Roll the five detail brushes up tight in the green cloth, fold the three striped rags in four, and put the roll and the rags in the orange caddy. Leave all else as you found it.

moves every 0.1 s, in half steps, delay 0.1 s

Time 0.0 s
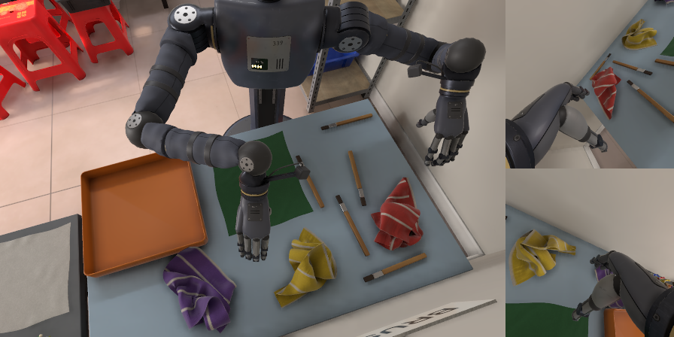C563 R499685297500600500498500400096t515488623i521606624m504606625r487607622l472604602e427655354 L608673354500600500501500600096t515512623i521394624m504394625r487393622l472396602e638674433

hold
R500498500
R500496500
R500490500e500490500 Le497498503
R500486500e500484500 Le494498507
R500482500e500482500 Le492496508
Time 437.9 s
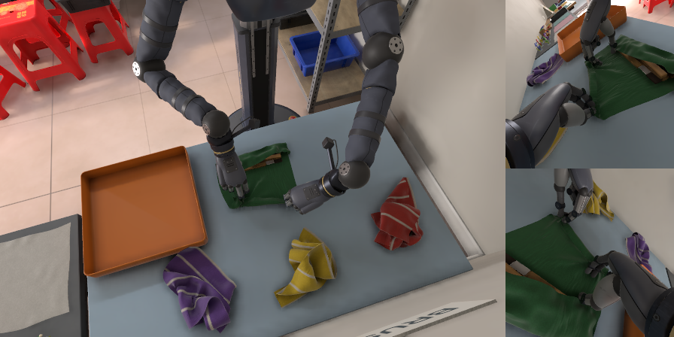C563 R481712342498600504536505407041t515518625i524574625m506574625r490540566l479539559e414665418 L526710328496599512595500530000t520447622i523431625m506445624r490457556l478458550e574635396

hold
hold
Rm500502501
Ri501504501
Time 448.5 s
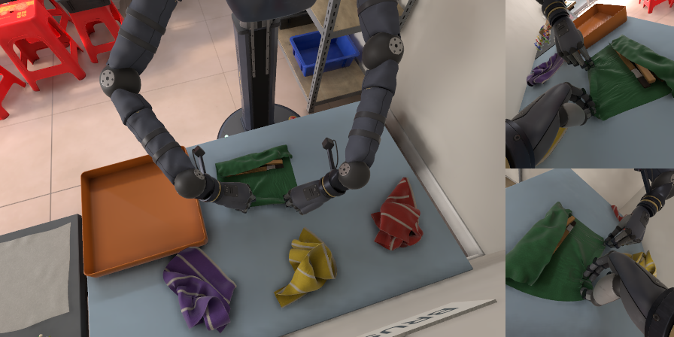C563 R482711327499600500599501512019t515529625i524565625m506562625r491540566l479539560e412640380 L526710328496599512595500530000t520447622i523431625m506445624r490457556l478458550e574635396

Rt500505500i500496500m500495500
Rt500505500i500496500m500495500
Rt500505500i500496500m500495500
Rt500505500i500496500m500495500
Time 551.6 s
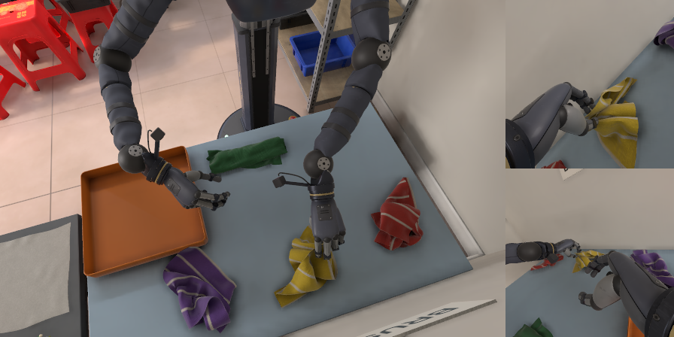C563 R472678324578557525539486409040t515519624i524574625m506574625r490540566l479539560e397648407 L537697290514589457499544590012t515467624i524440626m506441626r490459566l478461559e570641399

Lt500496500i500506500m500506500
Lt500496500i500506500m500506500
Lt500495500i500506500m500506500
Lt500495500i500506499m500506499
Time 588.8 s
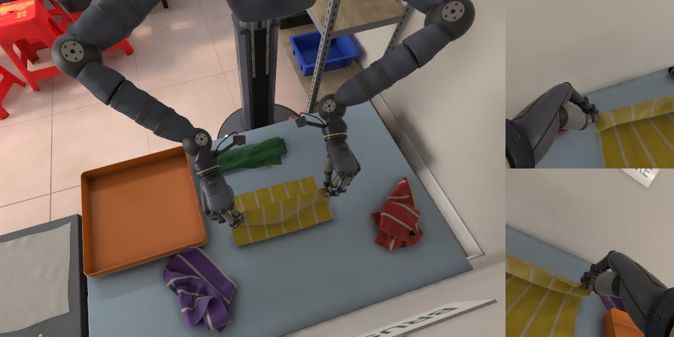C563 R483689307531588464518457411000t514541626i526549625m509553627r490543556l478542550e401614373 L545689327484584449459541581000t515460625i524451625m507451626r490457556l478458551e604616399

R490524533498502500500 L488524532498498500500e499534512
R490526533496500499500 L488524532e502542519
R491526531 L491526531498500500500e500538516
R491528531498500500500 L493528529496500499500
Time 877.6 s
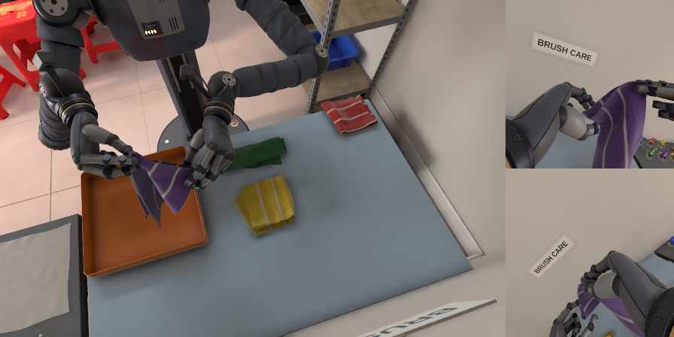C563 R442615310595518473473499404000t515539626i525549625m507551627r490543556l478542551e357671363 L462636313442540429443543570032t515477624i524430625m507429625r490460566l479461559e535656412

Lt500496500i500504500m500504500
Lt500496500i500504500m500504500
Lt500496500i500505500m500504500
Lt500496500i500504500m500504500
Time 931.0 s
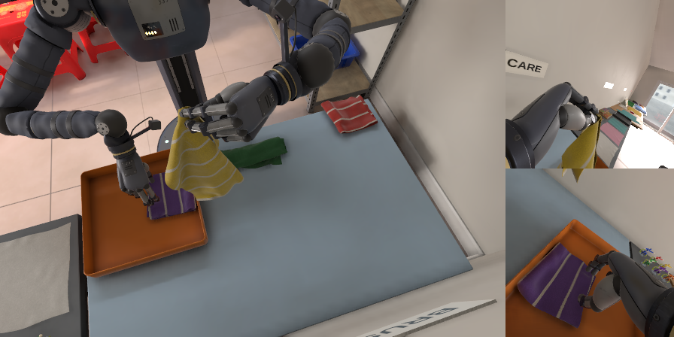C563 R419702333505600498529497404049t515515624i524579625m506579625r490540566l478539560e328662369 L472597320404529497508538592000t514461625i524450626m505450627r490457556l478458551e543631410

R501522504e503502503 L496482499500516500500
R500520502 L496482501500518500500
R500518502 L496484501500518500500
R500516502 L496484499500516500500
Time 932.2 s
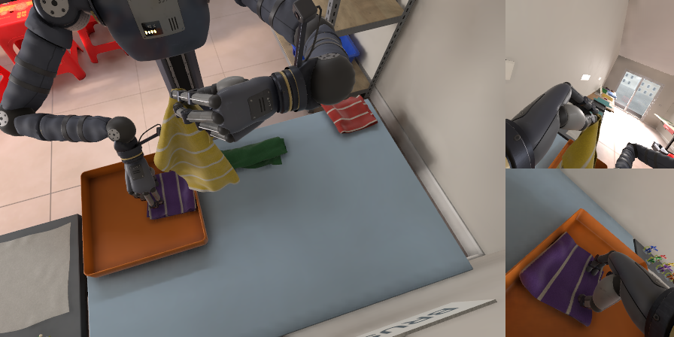C563 R419710334503600498529497404049t515515624i524579625m506579625r490540566l478539560e330664371 L470588321408529526536538585000t514461625i524450626m505450627r490457556l478458551e531624397

hold
hold
R500502500
Rt500498500
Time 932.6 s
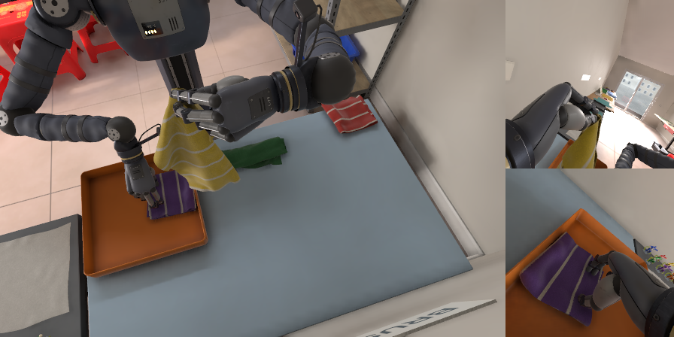C563 R419710334503600498529497404049t515515625i524579625m506579625r490540566l478539560e330664370 L470588321408529526536538585000t514461625i524450626m505450627r490457556l478458551e531624397

hold
hold
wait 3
R496504501500498500500
R494504501
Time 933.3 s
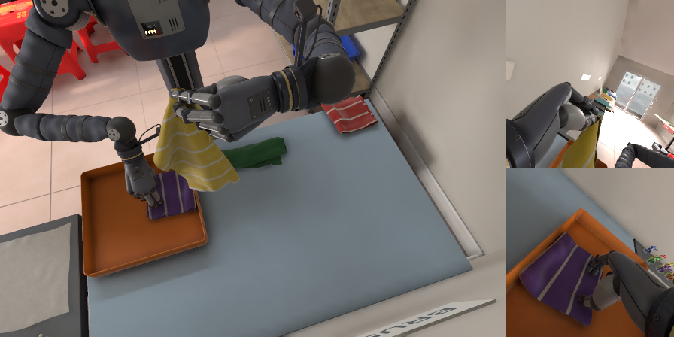C563 R419710334503600498529497404050t515514625i524579625m506579625r490540566l478539560e330664370 L470588321408529526536538586000t514461625i524450626m505450627r490457556l478458551e531624397

R488504499t500498499
R482504500498500500500
R474504498
R467504499t498498500
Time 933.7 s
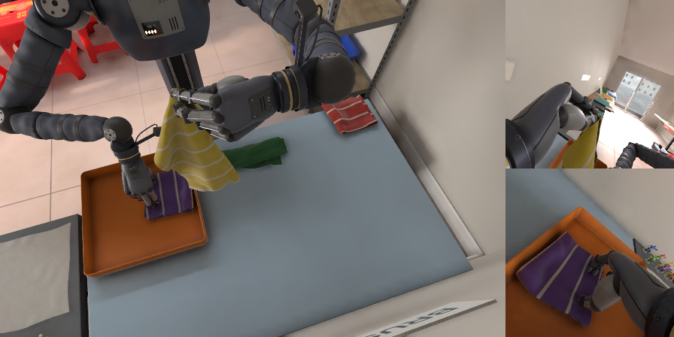C563 R416710334503600497530497405050t516514624i524579625m506579625r490540566l478539560e327663371 L470588321408529526536538586000t514461625i524450626m505450627r490457556l478458551e531624397

R466504498
R464504498t498499501
R464504498m500501501
R463504500
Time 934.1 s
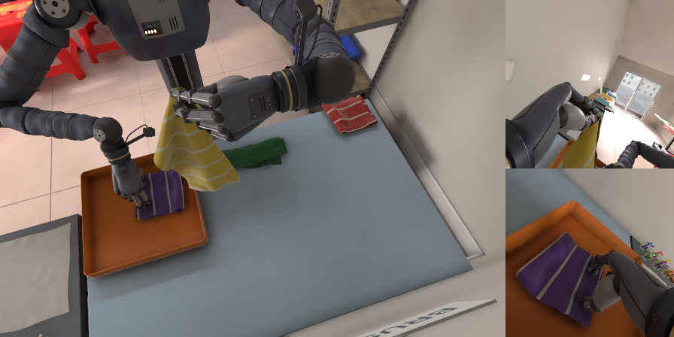C563 R409710334503600497530496405050t516514624i524579625m506579625r490540566l478539560e321660374 L470588321408529526536538586000t514461625i524450626m505450627r490457556l478458551e531624397

R463504500t498500500
R463506500
R464506498
R462504497t497499500
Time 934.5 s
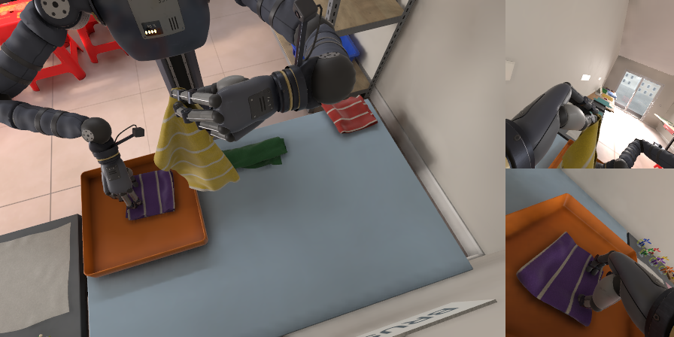C563 R402710334503600497530497405050t516515624i524579625m506580626r490540566l478539560e315656378 L470588321408529526536538586000t514461625i524450626m505450627r490457556l478458551e531624397

R462504497
R463506500
R463506500
R463504500t499498500m500500499
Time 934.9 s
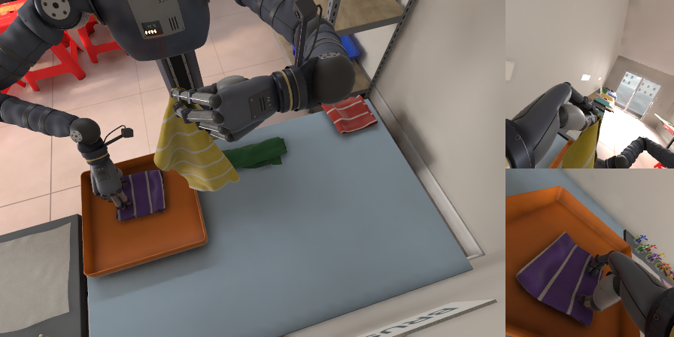C563 R394710333503600497530496405050t514515624i524579625m506580626r490540566l478539560e309651382 L470588321408529526536538586000t514461625i524450626m505450627r490457556l478458551e531624397

R464504498
R464506498
R466504498
R467504499
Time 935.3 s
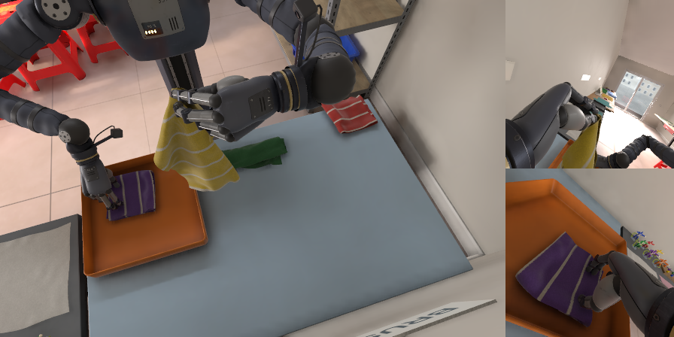C563 R387710333503600497530497405050t515514624i524579625m506579625r490540566l478539560e304645386 L470588321408529526536538586000t514461625i524450626m505450627r490457556l478458551e531624397

R474504498
R480504499
R486504499
Rt499499501m500500501
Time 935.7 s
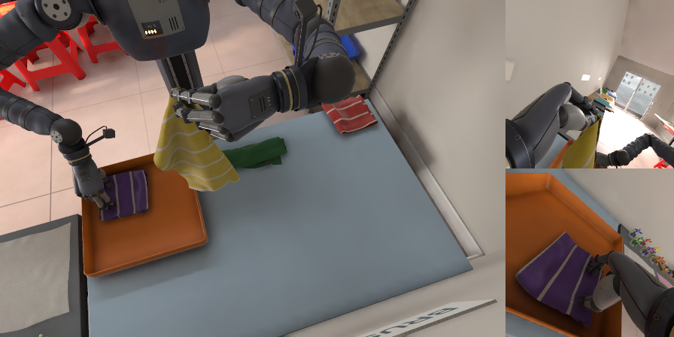C563 R382710333503600497530497405050t515514624i524579625m506580625r490540566l478539560e301641388 L470588321408529526536538586000t514461625i524450626m505450627r490457556l478458551e531624397

R496504499
hold
Rt499499500
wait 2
R498498500
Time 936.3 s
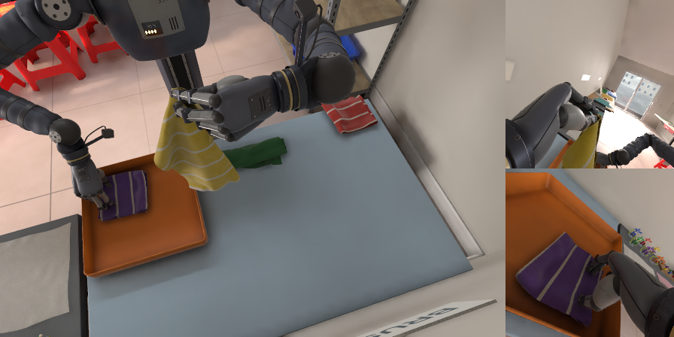C563 R382710333503600497530497405050t515514625i524579625m506579626r490540566l478539560e301640389 L470588321408529526536538586000t514461625i524450626m505450627r490457556l478458551e531624397

R498490500
R502476499498498500500
R507462497494496499500t500496499i500504500m500504499
R513452497491496496500i500505500m500505499
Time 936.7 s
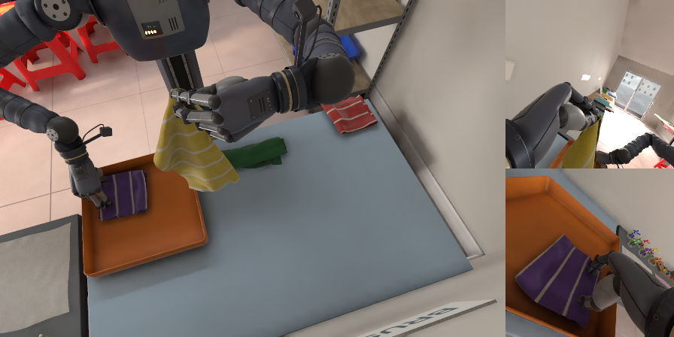C563 R382707333503600497531496405051t514513625i524579625m506580626r490540566l478539560e301639389 L470588321408529526536538586000t514461625i524450626m505450627r490457556l478458551e531624397

R520448494488494491500m500504500
R528448492482490488500t501498500
R533450489479488485500
R538454488475486482500
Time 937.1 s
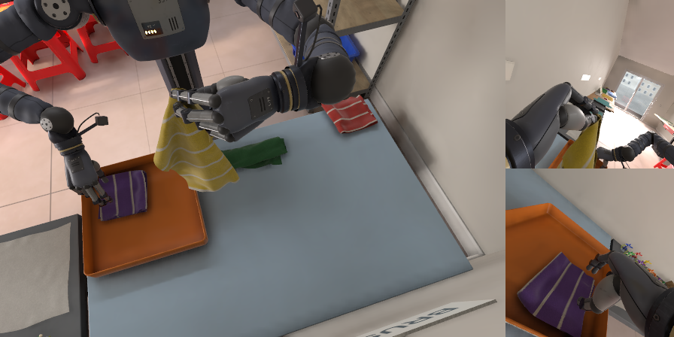C563 R387696331510598486535483408060t515509624i524584625m506584625r490540566l478539560e299636390 L470588321408529526536538586000t514461625i524450626m505450627r490457556l478458551e531624397

R540456489473486482500
R542456489472486481500
R542458489472486481500
R540462489472486479500e503506497
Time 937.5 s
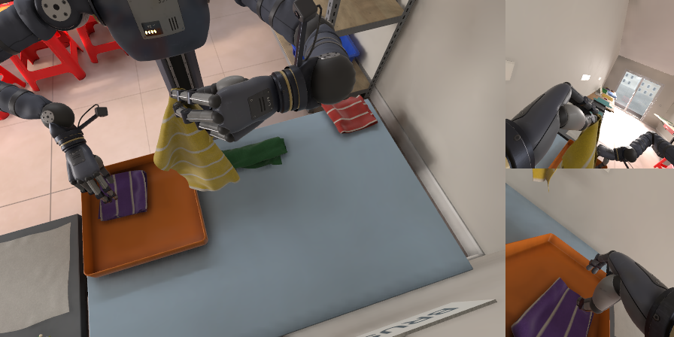C563 R396686327526591468541460418060t515509624i524584625m506584625r490540566l478539560e299636390 L470588321408529526536538586000t514461625i524450626m505450627r490457556l478458551e531624397

R539462491472484479500t500497500i500504500m500504500
R539466491472484481500t500495500i500505500m500505500
R537470492472486481500
R536474496472486479500
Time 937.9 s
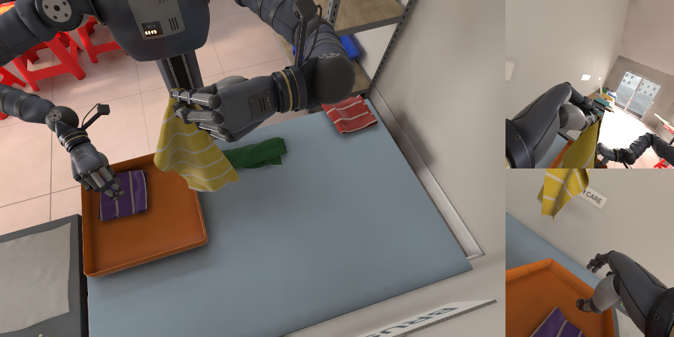C563 R405677325543578454542438433067t515506624i524588625m507588625r490540566l478539560e300638390 L470588321408529526536538586000t514461625i524450626m505450627r490457556l478458551e531624397

R533478497472486479500
R533478497472486481500
R533478497472484481500
R533480497470484481500
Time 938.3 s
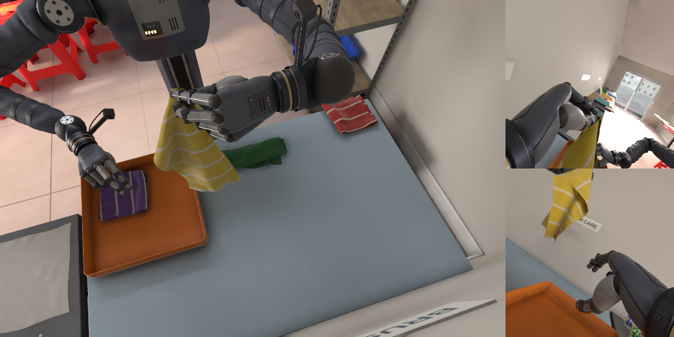C563 R413671324558560445538420453070t515504624i524589625m507589625r490540566l478539560e302648391 L470588321408529526536538586000t514461625i524450626m505450627r490457556l478458551e531624397

R533482499470486481500e531576517
R531484499471488485500e531560509
R529484500469488491500e526538496
R524488503468488497500e518514484
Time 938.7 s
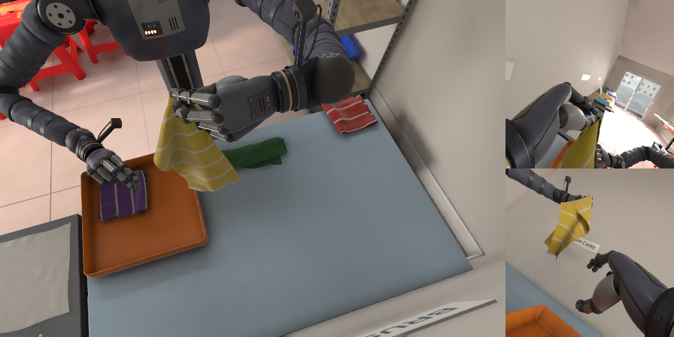C563 R421667323570540441531408475070t515504624i524589625m507589625r490540566l478539560e308662394 L470588321408529526536538586000t514461625i524450626m505450627r490457556l478458551e531624397

R521490505467490501500
R519490508466492504500
R516492510465492508500
R515494507465494510500
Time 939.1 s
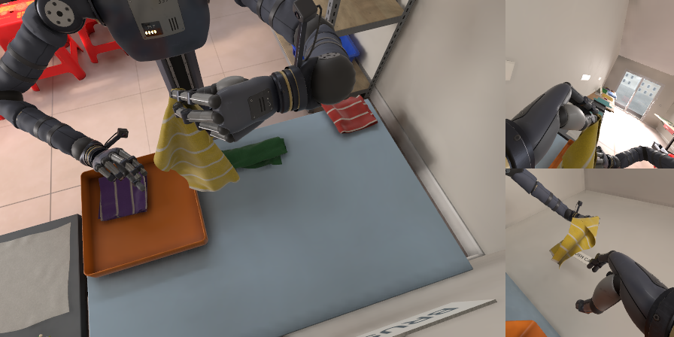C563 R425665324574526438534406501070t515504624i524589625m507589625r490540566l478539560e311664390 L470588321408529526536538586000t514461625i524450626m505450627r490457556l478458551e531624397

R515494507465494510500
R515494507465494510500
R513496507465496510500
R513496507467496511500e506482475
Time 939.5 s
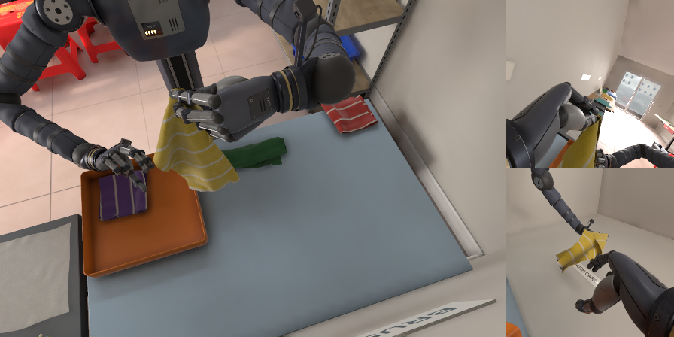C563 R428663325575515436540413527070t515504624i524589625m507589625r490540566l478539560e313662386 L470588321408529526536538586000t514461625i524450626m505450627r490457556l478458551e531624397

R513494507467494511500e505474470
R513494505465494510500e507474471
R513498505465494510500e508478473
R511498507467494511500e508478475
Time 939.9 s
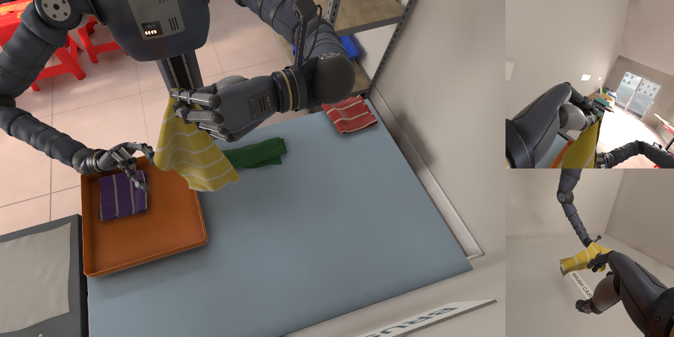C563 R431662327577504436545426550070t515504624i524589625m507589625r490540566l478539560e314658380 L470588321408529526536538586000t514461625i524450626m505450627r490457556l478458551e531624397

R509500506467496511500e505474477
R509500506465496510500e507476477
R509500504465494510500e507476477
R509500504465494510500e507476479
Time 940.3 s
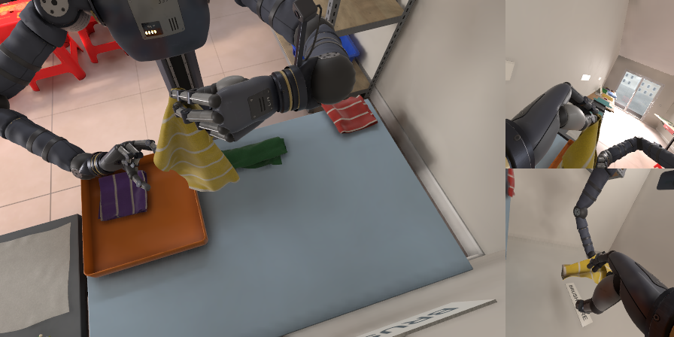C563 R433661328579493439549446569070t515504624i524589625m507589625r490540566l478539560e316653375 L470588321408529526536538586000t514461625i524450626m505450627r490457556l478458551e531624397

R509500504465494510500e506476481
R507502506467494511500e506474481
R507502506467494511500e506472481
R509500504467496511500e508474481
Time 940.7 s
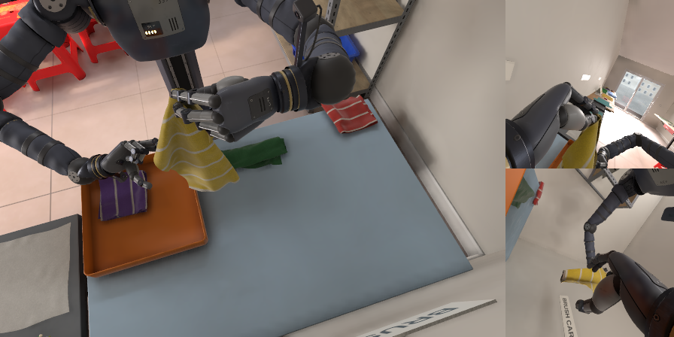C563 R435661330582485445549469582070t515504624i524589625m507589625r490540566l478539560e318648370 L470588321408529526536538586000t514461625i524450626m505450627r490457556l478458551e531624397

R509500504467496511500e508472481
R507500504471496510500e508474483
R505500503476496507500e507476485
R503500503483496504500
